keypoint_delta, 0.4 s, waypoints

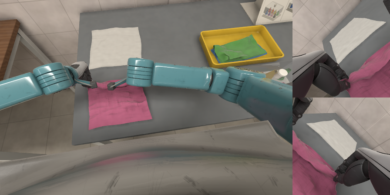R -46 500 307, 0 100 -1, -14 1 99, 0, tips 17 40 125, 22 51 126, 5 49 125. L -235 503 296, 0 100 0, 14 0 -99, 0, tips 15 -29 124, 20 -44 123, 5 -41 122. Base. Head -9 66. Camera 544, 0 91 41, 100 0 0

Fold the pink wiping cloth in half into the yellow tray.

R500490502499499502499499502t502531485i497478489m499492495 L502489500498499501498499501t503474490i498514492m500504498 B500500500 E500500
